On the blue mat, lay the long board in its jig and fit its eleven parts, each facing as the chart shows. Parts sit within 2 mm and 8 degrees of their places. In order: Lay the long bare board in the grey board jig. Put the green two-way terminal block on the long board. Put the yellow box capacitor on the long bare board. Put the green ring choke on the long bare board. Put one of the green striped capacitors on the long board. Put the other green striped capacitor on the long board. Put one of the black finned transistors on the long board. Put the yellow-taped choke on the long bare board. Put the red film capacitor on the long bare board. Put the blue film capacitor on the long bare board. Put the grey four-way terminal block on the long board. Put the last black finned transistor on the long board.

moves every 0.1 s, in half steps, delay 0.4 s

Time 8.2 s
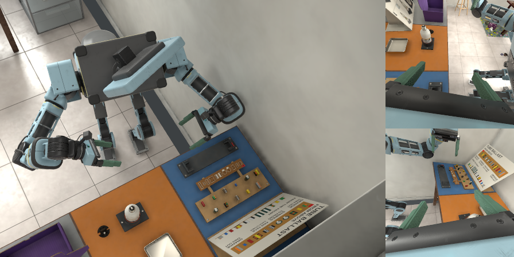C562 R464847394587548514538456419110e374883403 L532856421431564467463508593110e583886476

hold
R500496500 L500496500
R500488502e500490502 L500488500e504486506
R500480502e500478504 L500480502e507472512
R498470502e498470506 L500470502e505462514
R500462500e500462506 L500462502e503454512
R500452500e502454504 L498452500e503448510
R500448500498500500500e504452502 L500450500e500446506
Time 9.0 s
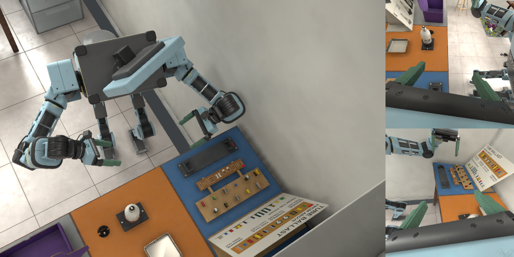C562 R464845395587548514538456419110e374882403 L532854421431564467463508593110e583885477

R500454500e502456504 L500454500498500500500e500452506
R500460500e500460506 L500460500e499456508
R500458500e498458506 L502458500e499454508
R502456502e498456506 L502454502e500450508
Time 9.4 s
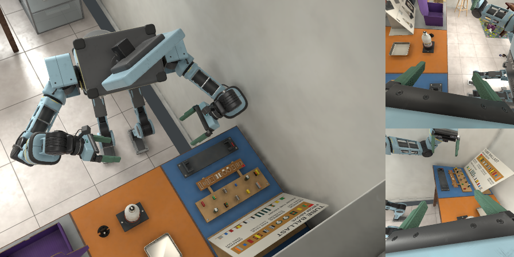C562 R464836395587548514538456419110e374874404 L531844422431564467464508593110e584875479

R502456502e500456504 L502454504e500450508
R502458502e500458504 L504458504e500454508
R502460506e498460506 L506460504e498456506
R502452506e498456506 L506454506e498450506
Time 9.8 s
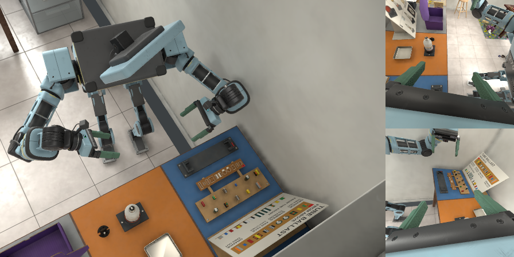C562 R464826395587548514538455419110e375864405 L531835421431564467464508593110e584865480

R504510504e494506504 L502512504e502508508
Re500532496 Le502534498
Re500524498 L506538504500500500500e504534502
Re506530494 Le502536494
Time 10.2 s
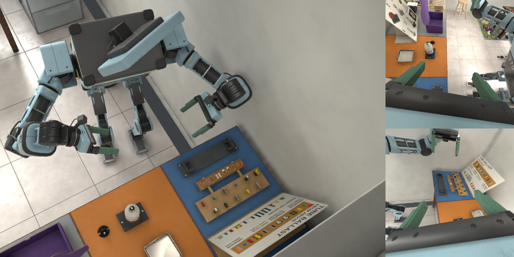C562 R463817395587548514538455419110e375854406 L530825421431564467464509593110e584855481

Re502522498 L510526501500500502500e502524502
Re492522504 L508502503500500500500e496504496
hold
L510490501
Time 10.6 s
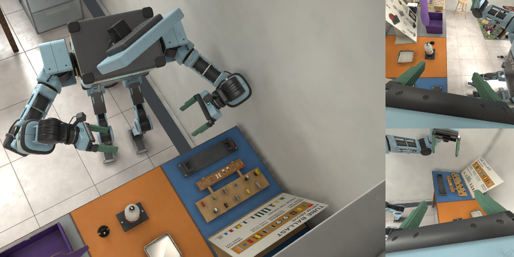C562 R463817395587548514538455419110e374852406 L530825422431564467464509593110e584853482

R502492502502502500466 L506488504496504502500
R492510499508504498500 L495492508490512507500
R476530496514510495500 L481498511483522515500
R457542493522516493500 L463496514473536524500
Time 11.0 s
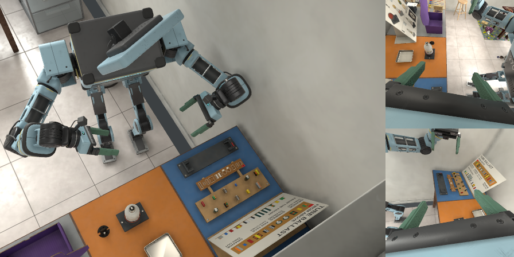C562 R463821395587548514538456419110e374856407 L530826422431564467464509593110e583854482

R439550490525522490500 L447502519466542532500
R431554488525524490500 L441512522465542542500
R431554490524526493500 L447530523467538550500
R431554492524526495500 L453552525474530558500
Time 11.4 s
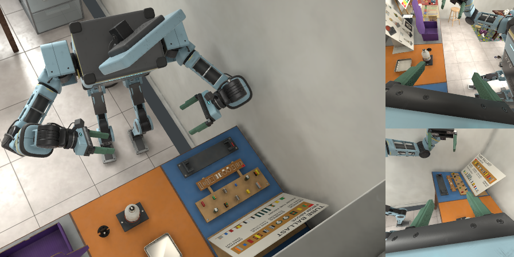C562 R460824394589544513532461414076e370859409 L528824423422555470475515596110e583856481

R434550494522526497500 L458564527484522557500
R440542496518524499500e419482579 L468566526493512551500
R448534497514520499500e430472572 L475564524501504542500
R450534501514520501500e456500561 L479564523506500538500
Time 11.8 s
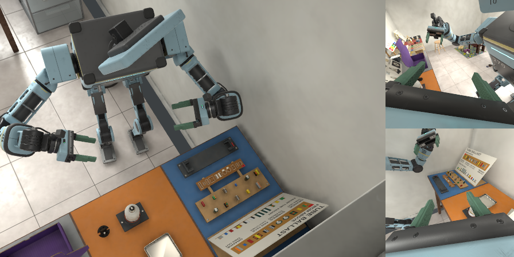C562 R445836392593536503512476404076e351868421 L515829428403520487494535593110e575876480

R450536503514520501500e479540551 L479568523510498535500
R446536501514522501500e495562546 L480568525512496533500
R436540504514526503500e497564554 L478574533518494535500
R428544508516530505500e496562566 L477584546524492539500
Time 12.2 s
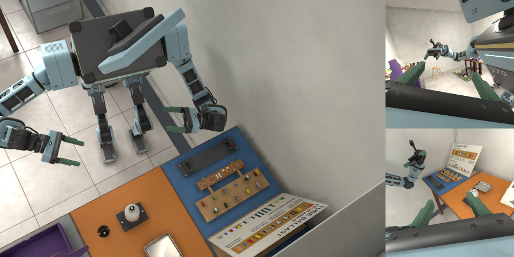C562 R432845392593535491495489401076e333866438 L509843434402483493487536593110e560903491

R421546515516534507500e498558570 L475590556530488538500
R419546517517536509500 L474590560534484536500
R417544521517536511500 L474584566538482534500
R417538525515536511500 L474578572542482531500e394476663
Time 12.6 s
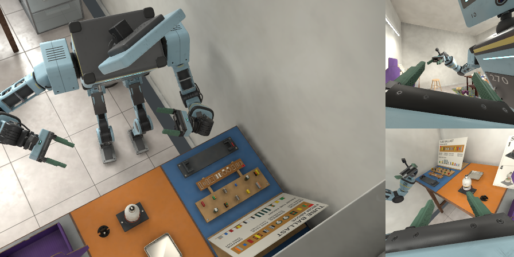C562 R419853393590538478477499403076e331877450 L504859440410459485476519595110e545920510

R418534529515538513500 L473574576544482529500e398452661
R418532533513538515500 L473568578548482527500
R432524530511532515500 L478554567541486521500
R451516523509524511500 L485536551531490514500
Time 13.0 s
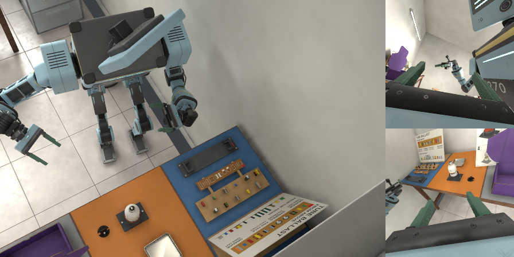C562 R401862397579547460452508413076e331889466 L499877454427444461462485591110e524926544

R473510512504516508500 L492520529519494509500
L497508510
hold
hold
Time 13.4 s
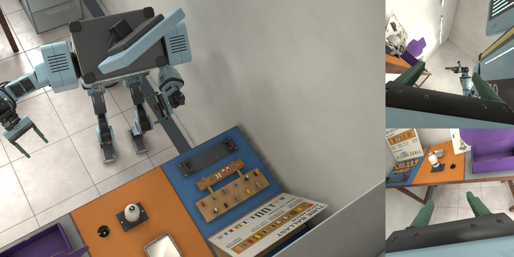C562 R386867404562557446430509429076e332894479 L494890470443449435457451576110e505913577

hold
R500496500 L500496500
R500484500e502488496 L500486500e508488501
R500468500e502474498 L500470500e512474503
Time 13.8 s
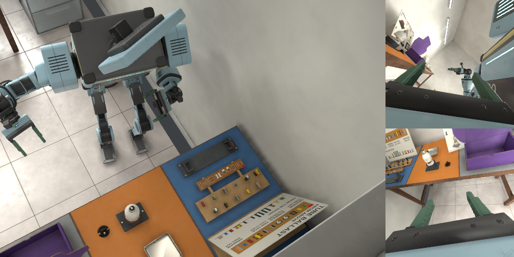C562 R384868405558559444427508432076e332895482 L493892472446451431457445572110e501907583

R500456500e500462498 L500458500498500498500e512464503
R500448500500500500500e498454494 L500450500e512462503
R500442500498500500500e496450492 L500442500e512462505
R500450500e498456496 L500450500e508464503
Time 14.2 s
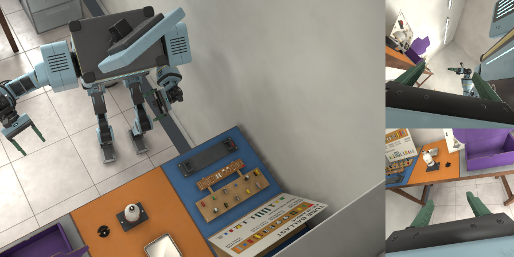C562 R384865405558559444427508432076e332894481 L493889472446451432457446572110e502907583

R500458500e500460500 L500458500e506466502
R500460500500500498500e500462502 L500460500e506466502
R500458502e500462502 L500460500498500500500e506466502
R498460502e502460502 L500460500e506466500
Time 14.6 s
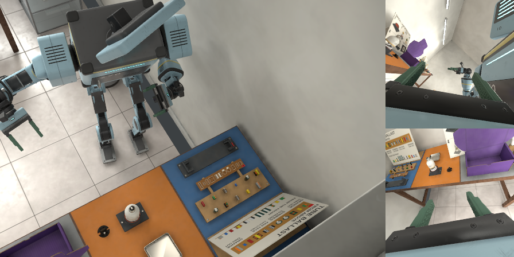C562 R384854405558558443427507432076e331884479 L493878472445451432457447573110e505899584

R498460500e500458504 L500460500e506464502
R500460500e498456504 L500460500e506464502
R500460500e498456504 L500460500e506466504
R500468500e498458506 L500466500502500500500e508468503
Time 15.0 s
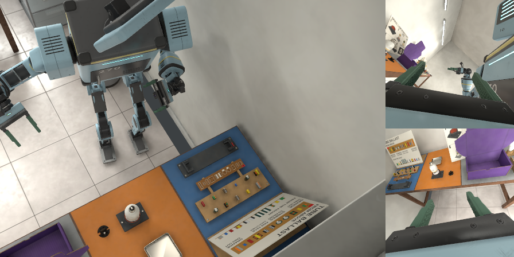C562 R384844405559558443427508432076e331875479 L493869472445450433457447573110e506891584

R502480500502500502500e499464512 L500480500e506470504
R502496498e499476510 L500494500504500502500e504480504
R500504498502500502500e498492506 L500502500e502492504
hold
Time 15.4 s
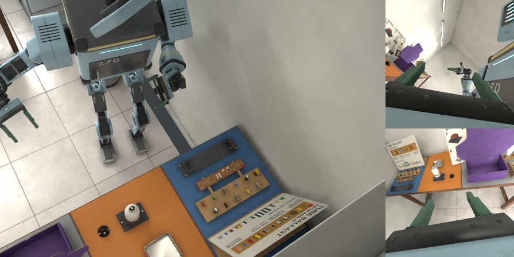C562 R383836405559558443427508432076e331866480 L493860472446450432457447573110e507884584

hold
hold
hold
R500498500 B500500502
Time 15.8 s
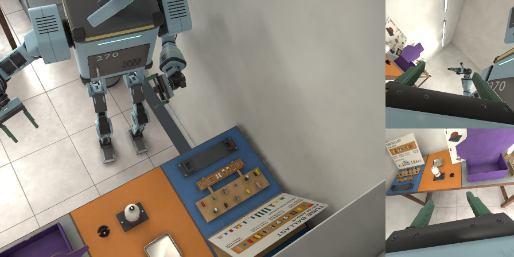C562 R384836405558560445427508432076e331861482 L493859472446452431457445572110e508879585

B500500507
B501500514
B502500521
B502500528
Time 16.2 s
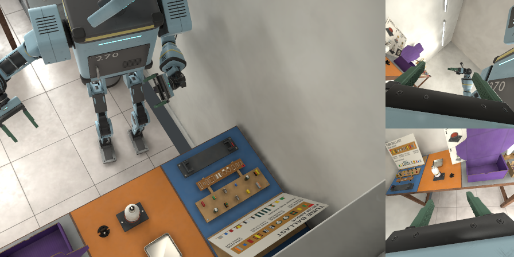C562 R384835405558560444427508432076e331860482 L493859472446451431457445572110e508879585

B502500535
B503500540
B503500546
B503500551
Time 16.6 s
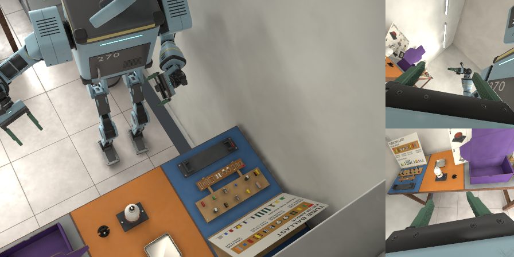C562 R390835401561560447430508429076e333860477 L496859474449451429454446570110e506879587

B504500557
B504500562
B505500566
B505500570
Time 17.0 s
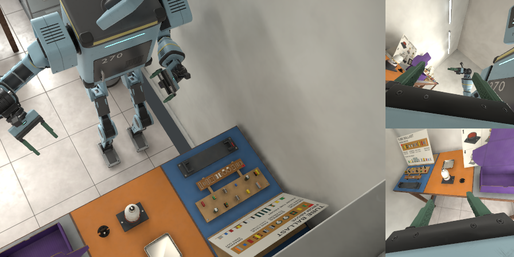C562 R407835393567560456440508420076e340860462 L503859479459451423445446563110e499879592

B505500574
L500500500 B505500577
B505500579
B505500581
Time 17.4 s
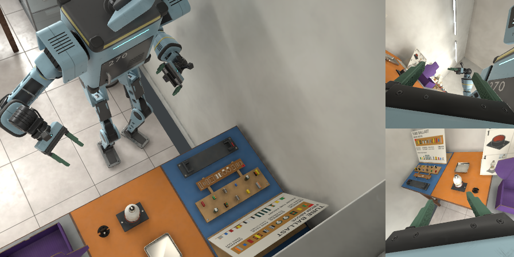C562 R433835386574560469457508410076e354860441 L511859488474451416434446552110e486879598

B506500583
B506500584
B506500584
B506501584
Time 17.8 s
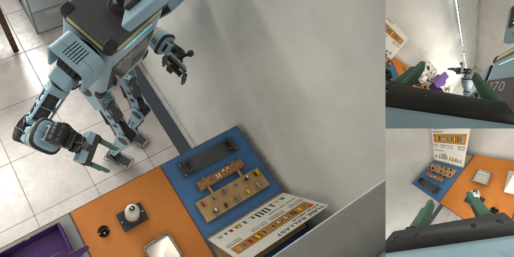C562 R467835383579560488479508403076e377860419 L519859501495451413424446535110e469879603

B506501584
B505500583
B505500581
B505500578
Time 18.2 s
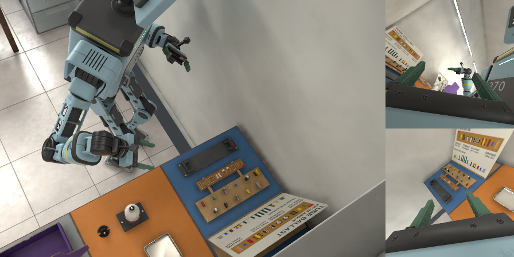C562 R504835390580560508504508400076e407860401 L524859517517452414417446514110e450879602

B505500576
B505500572
B505500568
B505500564
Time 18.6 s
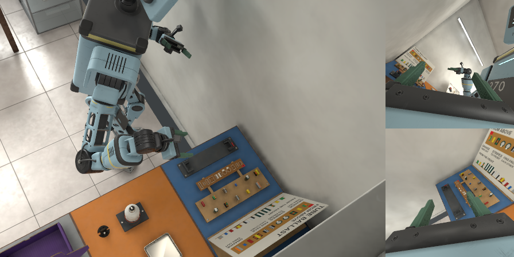C562 R537835405575560528529508405076e441860392 L525859533538452421416446493110e432879598

B504500560
B504500555
B503500549
B503500543
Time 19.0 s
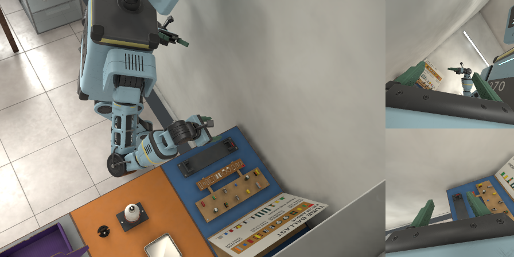C562 R562835424568560543549508413076e471860391 L522859547554451431420446476110e417879590

B502500538
B502500532
B502500525
B501500518
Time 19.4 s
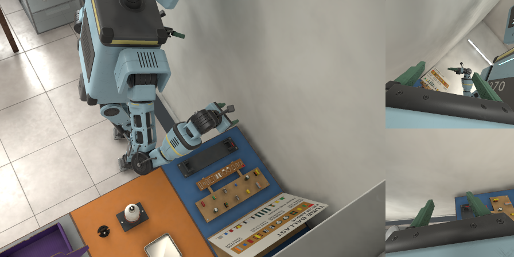C562 R577835442560560553562508422076e494860395 L518859557564451441425446463110e408879582

B501500511
B501500505
hold
hold
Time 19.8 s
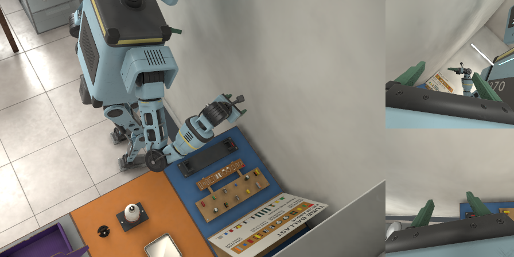C562 R584835453555560559569508428076e507860399 L516859562569451447428446456110e403879576

hold
R504516494502498500500
R509534487504498502500
R514554475506498504500
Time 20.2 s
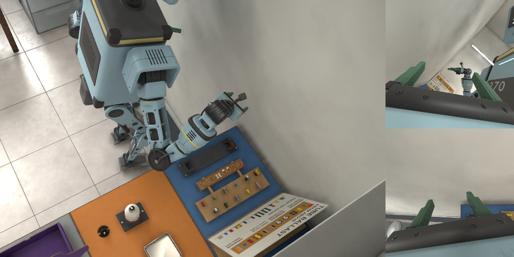C562 R585835455554560559570508429076e510860400 L515859563570451448429446455110e402879575

R516570463506500504500
R513578453504502504500
R511578445502506504500
R506576437500508502500
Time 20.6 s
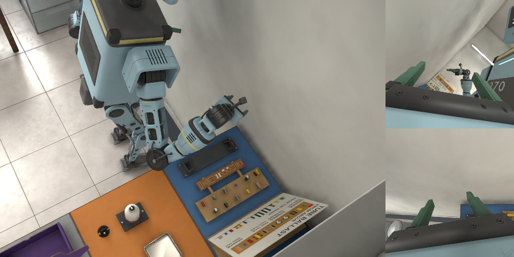C562 R587840453553559561570510430076e508863401 L515859563570451448429446456110e402879575

R502574434498510500500
R496572430494512500500
R491568426492514500500
R487564423490514499500
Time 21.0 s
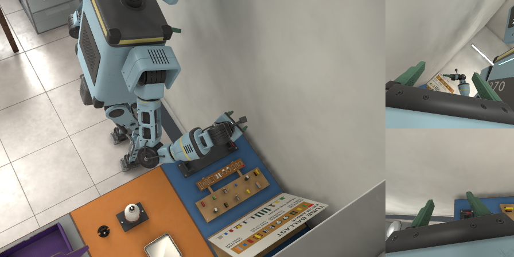C562 R589857442553558562568514428076e499869406 L515859563570451448429446455110e402879575

R485562419488514499500
R481558417488512501500
R477556419488512501500e471502510
R478560433488510501500e475508516
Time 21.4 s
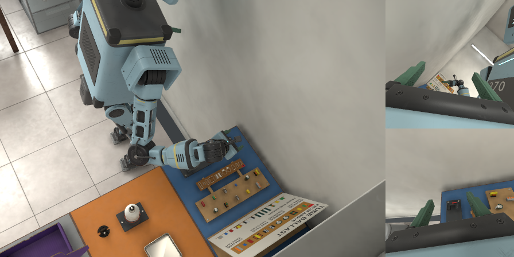C562 R588872426558561555562511422076e489872410 L515859563570451448429446455110e402879575

R485566455490508501500
R492560474
R497544490496502500500
R500524498
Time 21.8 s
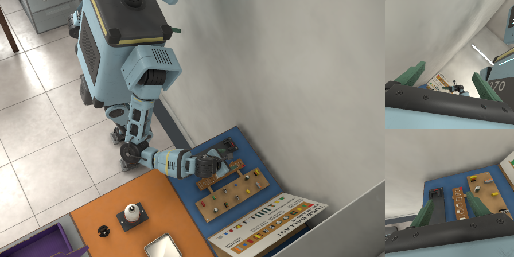C562 R583885409562565544555504416076e481873412 L515859563570451448429446455110e402879575

hold
hold
hold
R500512502500502500486
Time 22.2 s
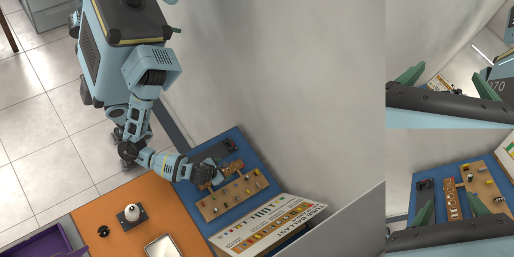C562 R581896404563567539553500415076e478875415 L515859563570451448429446455110e402879575

R500526502
R502544502500500498500
R502554502
R502554504498500500500
R500546502
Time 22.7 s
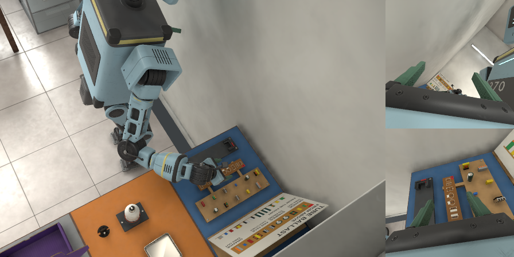C562 R581897404564567539552500415073e478875415 L515859563570451448429446455110e402879575

R500538502e505510516
R500528500500500500494
R500516500
R500508500
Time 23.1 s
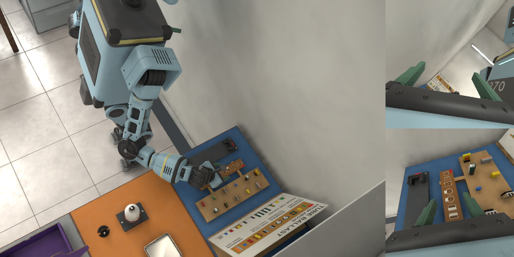C562 R582908404564567538552499415062e478877418 L515859563570451448429446455110e402879575

R500502500
hold
R500500500500500500460
R500500500500500500460
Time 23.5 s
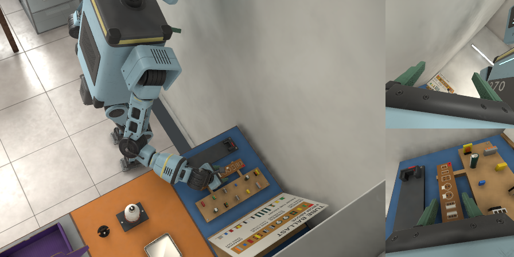C562 R582914405564567538552499415056e479879421 L515859563570451448429446455110e402879575

R500500500500500500460
R500500500500500500490
R500498500500500500490
R498482502500500500490
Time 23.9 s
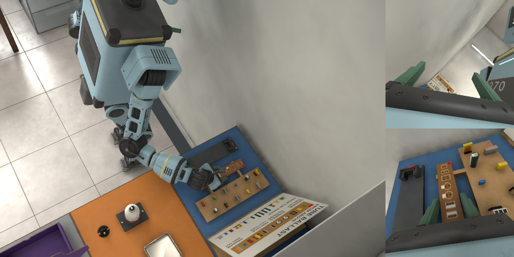C562 R582914405564567538552499415043e479879421 L515859563570451448429446456110e402879575

R493466510
R474468540
R456480569e444510540
R447488583e437510554
R449492583e439506554
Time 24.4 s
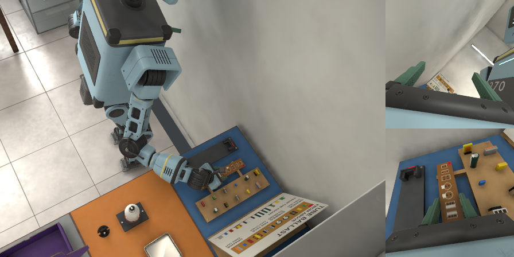C562 R582913405564567538552499415043e478878420 L515859563570451448429446455110e402879575

R464500562
R476512538
R489508517
hold
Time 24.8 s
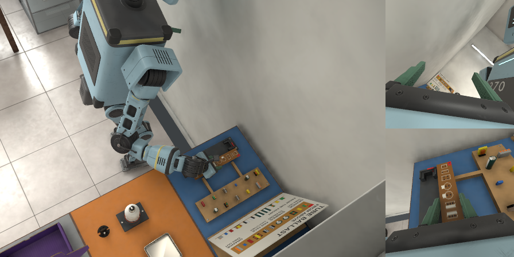C562 R574908417564567538552499414043e468879427 L515859563570451448429446456110e402879575

hold
R502504500
R502508500
R502510500
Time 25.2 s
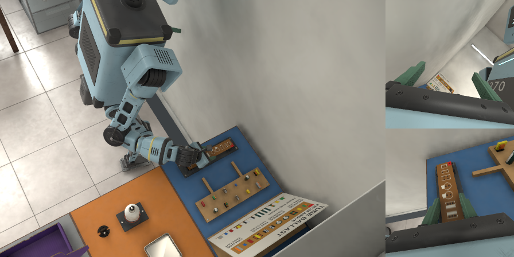C562 R568909427564567538552499415043e461880434 L515859563570451448429446456110e402879575

R500510500
R500510500
R500508500
R500506500
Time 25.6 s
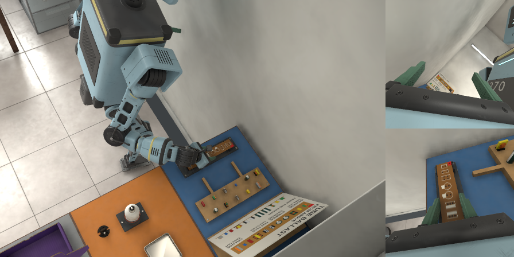C562 R568910427564567538552499415043e461880434 L515859563570451448429446455110e402879575

hold
hold
R500500500500500498515
hold
